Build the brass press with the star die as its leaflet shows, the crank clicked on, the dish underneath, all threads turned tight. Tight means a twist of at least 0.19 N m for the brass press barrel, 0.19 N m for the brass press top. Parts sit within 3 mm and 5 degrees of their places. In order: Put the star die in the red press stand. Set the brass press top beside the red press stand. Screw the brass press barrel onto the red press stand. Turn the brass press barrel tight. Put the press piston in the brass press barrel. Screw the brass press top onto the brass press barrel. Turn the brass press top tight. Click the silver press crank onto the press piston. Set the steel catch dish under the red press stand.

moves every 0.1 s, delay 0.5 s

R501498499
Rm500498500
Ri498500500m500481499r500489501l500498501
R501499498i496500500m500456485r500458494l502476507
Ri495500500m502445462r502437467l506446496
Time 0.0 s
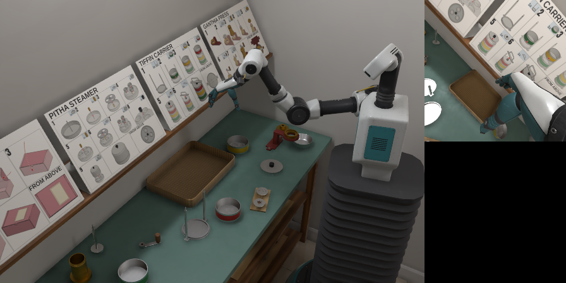C534 R513750676500600499405500532096t515488623i521606624m504606625r487607622l472604602e590760683

Rm502458456r503449447l507439468
Ri498500500m502482468r502476456l505461455
Rr501496479l501489465
Rm500499494l500501483
Rm500500496r500500498
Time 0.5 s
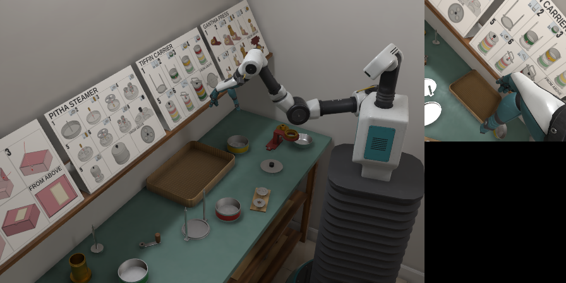C534 R513750676500600499405500532086t515488623i518605624m504573618r487578620l473590608e590759683

Rr500501496l501500497 B500502500
B499506500
Rr500500498 B499513501
Rr500500499 B498520501
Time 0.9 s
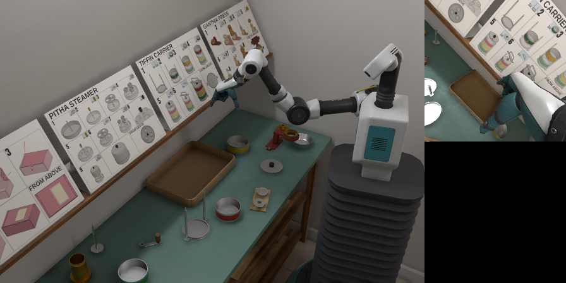C534 R513750676500600499405500532072t515488623i516605624m506544578r490539570l478539564e590760683

B498527501
B497533501
B497538502
B497542502
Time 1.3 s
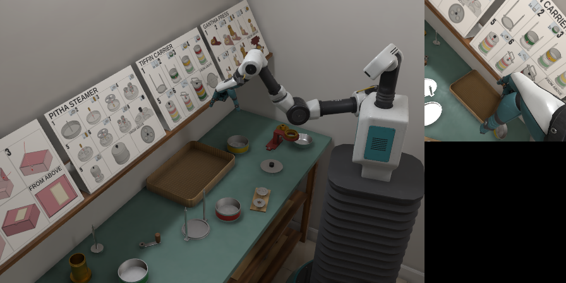C534 R513750676500600499405501532072t515488623i516605624m506544575r490540567l479539560e590760682

B496547502
B495552502
B495555503
B495558503
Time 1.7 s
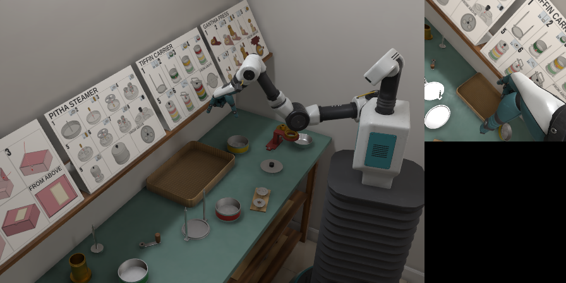C534 R510750662500600499405500531072t515488623i516605624m506544575r490540566l479539560e587759670

B495560503
B495563503
B494563502
B494563502
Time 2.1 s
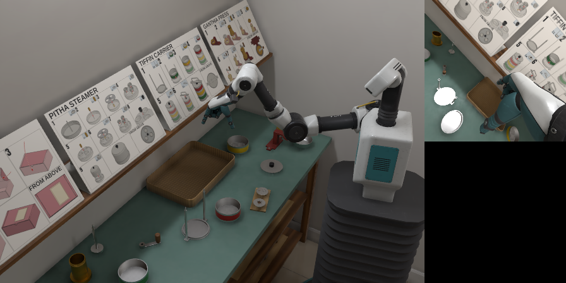C534 R505750640500600499405500531072t515488623i516605624m506544575r490540566l479539560e582759650

B495562503
B495561503
B495560503
B495557503
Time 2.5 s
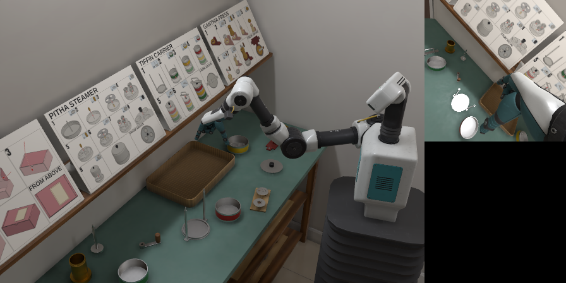C534 R499750612500600499405500530072t515488623i516605624m506544575r490540566l479539560e576759624

B495554502
B495551502
B496546502
B497541502
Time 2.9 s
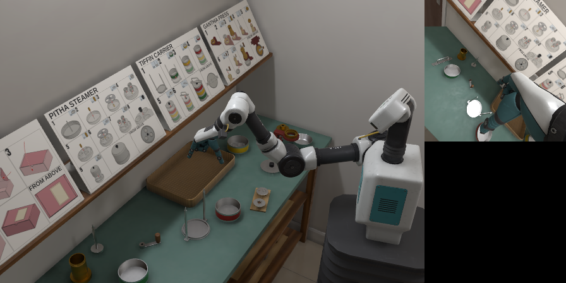C534 R493750585500600499404501529072t515488623i516605624m506544575r490540566l479539560e570760597

B497536502
B497531501
B498524501
B499517501
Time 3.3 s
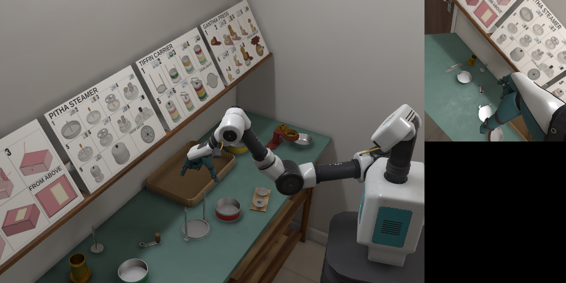C534 R488750560500600500404500528072t515488623i516605624m506544575r490540566l479539560e565760573

B499511501
hold
hold
hold
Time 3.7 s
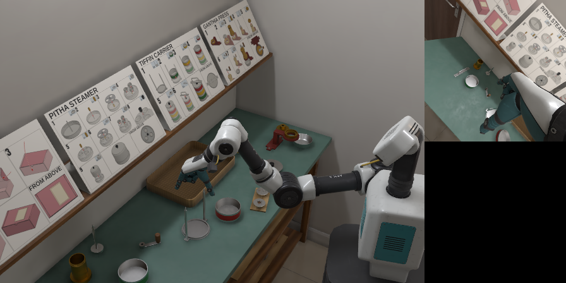C534 R485750544500600500404500528072t515488623i516605624m506544575r490540566l479539560e562760556

hold
hold
hold
R489504500500504503500t500510501i500490501
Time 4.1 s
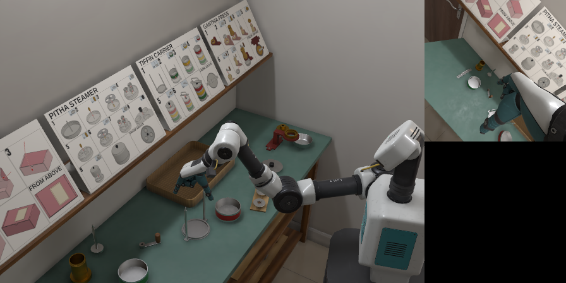C534 R484750540500600500404500528072t515488623i516605624m506544575r490540566l479539560e561760551

R477511505499508506500t500512501i500489501
R468518509499512509500t500513501i500490501
R463521511499514511500t500505500i500494500
R463522511499515513500t500504501i500494501
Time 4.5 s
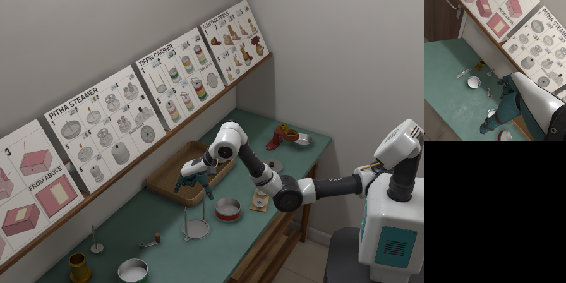C534 R485750541500600499404500528072t515488623i516605624m506544575r490540566l479539560e561760551

R465521513500515514500t500513501i500485501m500500497r500500498l500500498
R468521514501514515500t500506500i500495500m500500499r500500499l500500499
R471521515502513515500t500511500i500490500m500500497r500500497l500500498
R474521516502513516500t500494499i500508499m500500502r500500501l500500501
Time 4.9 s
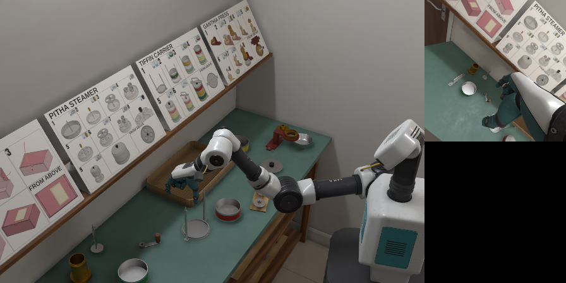C534 R473756544491600499409492540053t515501624i516594625m506544575r490540566l479539560e561761551

R477519517503512517500
R481517518504511517500m500500502
R484515518504510517500
R487514519505509517500
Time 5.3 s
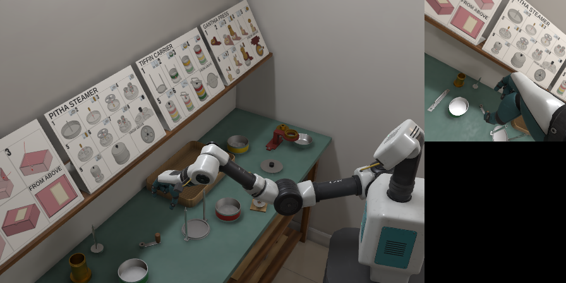C534 R458766551472596503423475558039t515509625i516583626m506544573r490540565l479539559e562763551

R491513520506508517500
R494510521506507518500
R497509521507506518500
R502507522507505518500
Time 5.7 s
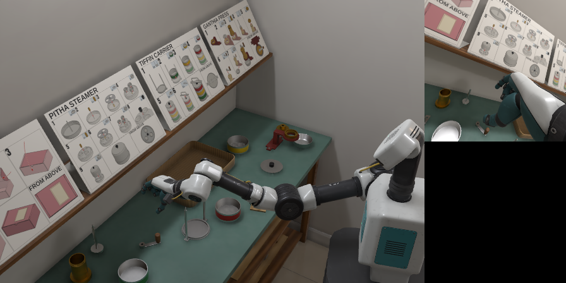C534 R447774560451586514442456568048t515504624i516590625m506544574r490540566l479539560e563768550

R505505522508504518500
R509503524508504518500
R513502525509503517500
R518502526509502517500
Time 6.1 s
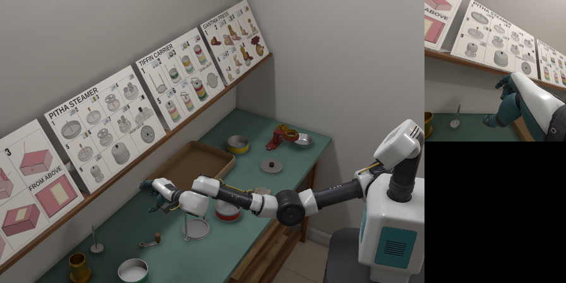C534 R442779570433569528463437569049t515503624i516590625m506544574r490540566l479539560e564774550

R522500526510500518500
R526500526510499517500
R530500525510498516500
R534500523510495515500
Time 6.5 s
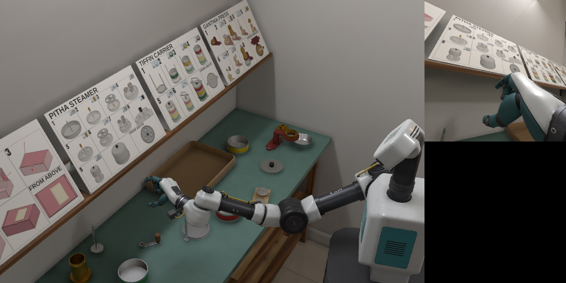C534 R444781580420546539485423562049t515503624i516590625m506544574r490540566l479539560e568783549

R535501519510493513500
R537503515509492510500
R538504512509490507500
R538507508507487503500
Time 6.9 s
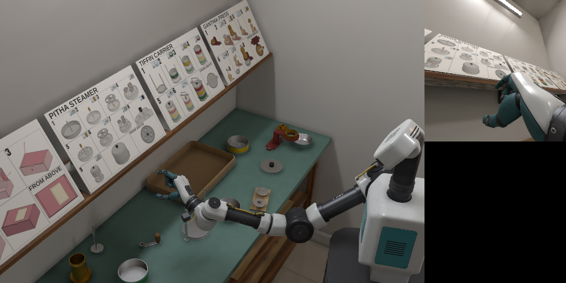C534 R453782592412520543505413550049t515503624i516590625m506544574r490540566l479539560e574795550

R538509506505486500500
R540509504503486496500
R538507502501487492500
R529503501499491492500
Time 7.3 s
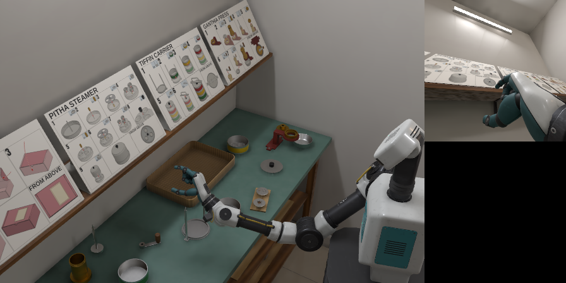C534 R469783600406499534515409539049t515503624i516590625m506544574r490540566l479539560e585808552

R519499501498495494500
R513497501498498495500
R512497499498498495500
R513496498499497495500
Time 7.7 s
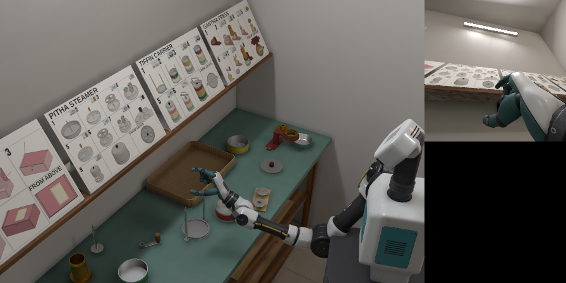C534 R485787601401501514504406534049t515503624i516590625m506544574r490540566l479539560e601820556

R515496499499497494500
R524494501496499490500
R536493504493500486500
R542500506490501485500
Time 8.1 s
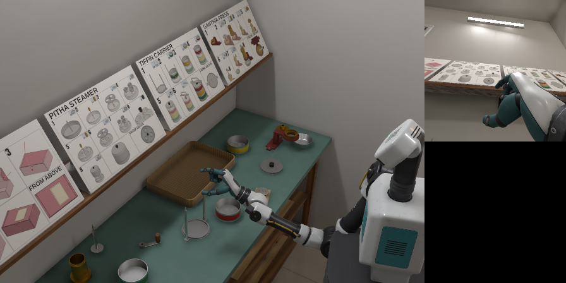C534 R493788602401511507492408537049t515503624i516590625m506544574r490540566l479539560e611825558

R541510507488501485500
R536520509487502486500
R532525510486503487500
R529529511485504488500
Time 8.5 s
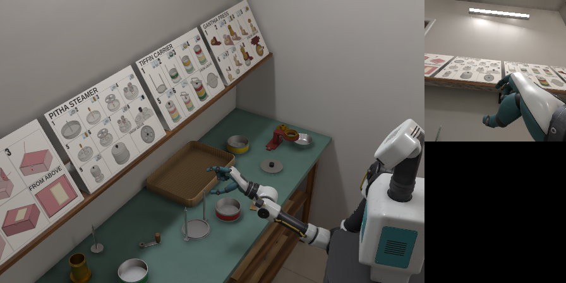C534 R501787602403524503479411541049t515503624i516590625m506544574r490540566l479539560e617827558

R527531511485505489500
R527533512485506490500
R527532513485507491500
R528533514485509491500
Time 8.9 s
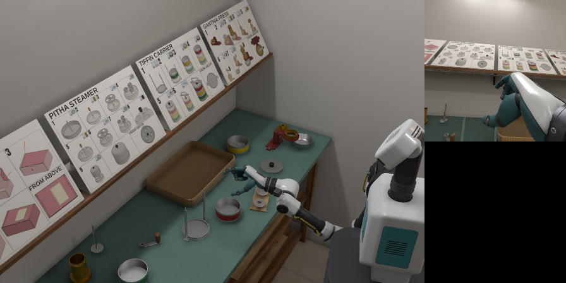C534 R519794606410544498463427557049t515503624i516590625m506544574r490540566l479539560e631830562

R528533515486510491500
R529533516486511492500
R530532518487512493500
R531531519487513493500
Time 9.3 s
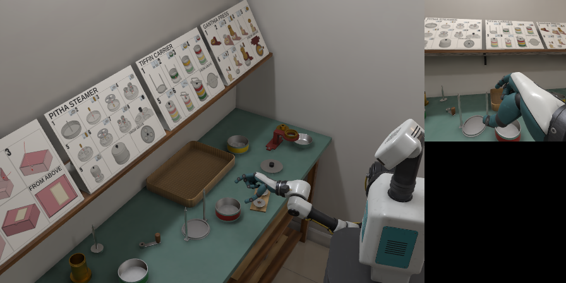C534 R532809611418556493458448575049t515503624i516590625m506544574r490540566l479539560e646831569

R533531520488514494500
R534530521489515495500
R535528523490516496500
R537526525491517497500
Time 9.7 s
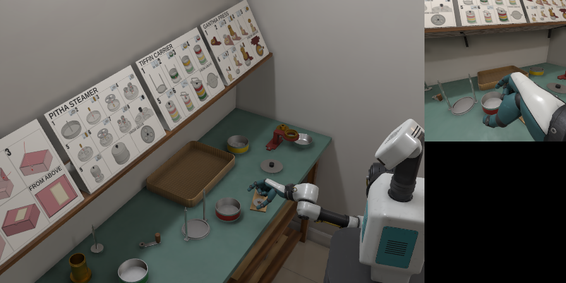C534 R545824618424564492466471590049t515503624i516590625m506544574r490540566l479539560e661827577

R538524525493518497500
R530518520495514498500
R520511514497510500500
R509504507
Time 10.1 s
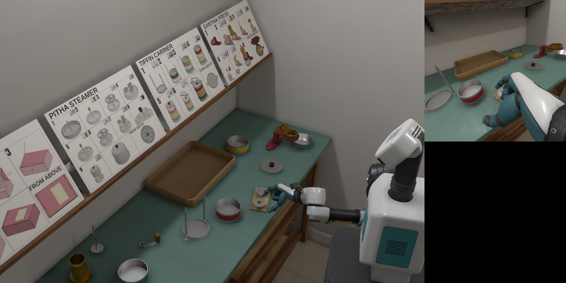C534 R560838627428569496485490598049t515503624i516590625m506544574r490540566l479539560e675820586

R502500501
R499499499
hold
hold
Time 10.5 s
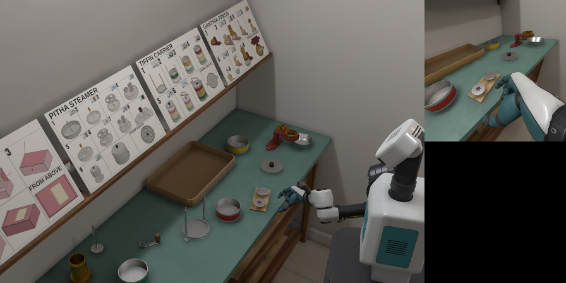C534 R575847637430571505507500600049t515503624i516590625m506544574r490540566l479539560e685809595

hold
R498498499
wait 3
R495499499500504499500
R492499500499509498500
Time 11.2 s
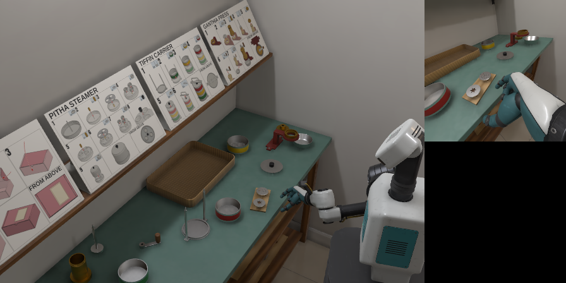C534 R577848639429571507510500600049t515503624i516590625m506544574r490540566l479539560e686807597

R487499501499513497500
R484499501499516497500
R482500501498519497500
R483500501498519496500
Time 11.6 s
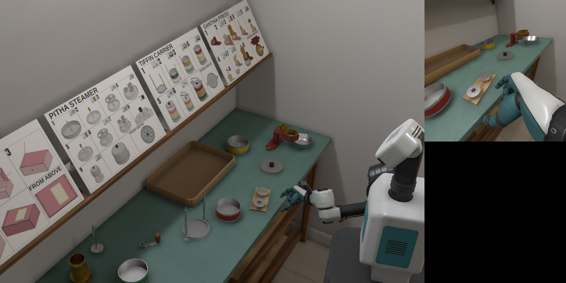C534 R576848639430571507510500599049t515503624i516590625m506544574r490540566l479539560e686808597

R482500501498519496500
R482500502498519496500
R483499502499519497500
R483499502499519497500
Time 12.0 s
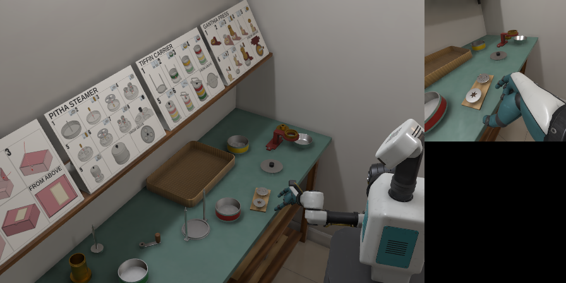C534 R571848640435573520531501595049t515503624i516590625m506544574r490540566l479539560e673821585

R483499502498518497500
R484499502498517497500
R489499501499513497500
R493498500500509498500
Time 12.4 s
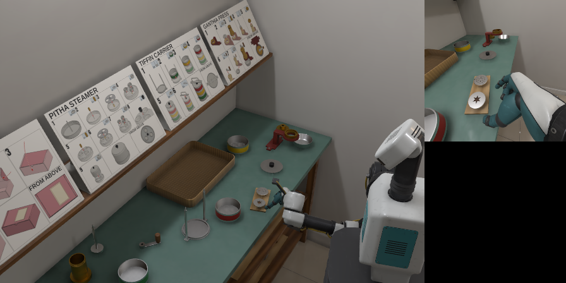C534 R564849642447578534556502583049t515503624i516590625m506544574r490540566l479539560e650829574

R497498500
R499498499500501500500
hold
hold
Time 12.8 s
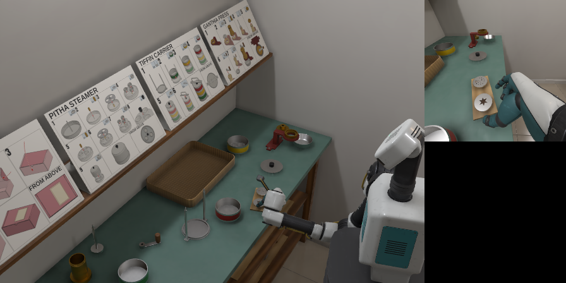C534 R558849643461581545576501565049t515503624i516590625m506544574r490540566l479539560e629829572

hold
hold
hold
hold
